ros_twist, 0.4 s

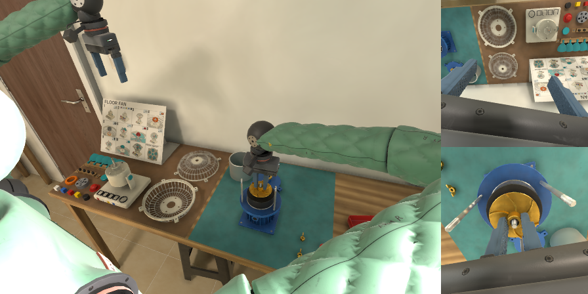R 656 -99 954, 0 0 -100, -21 98 0, 21. L 516 349 1334, 0 0 -100, 8 100 0, 110. Base. Camera 108 -363 1571, 64 49 -59, 56 -82 -8

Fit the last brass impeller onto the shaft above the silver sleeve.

right_twist: {linear: {x: 0.002, y: 0.001, z: -0.009}, angular: {x: 0.00, y: 0.00, z: 0.00}}
right_gripper: {position: 0.010}
left_twist: {linear: {x: 0.000, y: 0.000, z: 0.000}, angular: {x: 0.00, y: 0.00, z: 0.00}}
left_gripper: {position: 0.110}
cmd_vel: {linear: {x: 0.000, y: 0.000}, angular: {z: 0.000}}
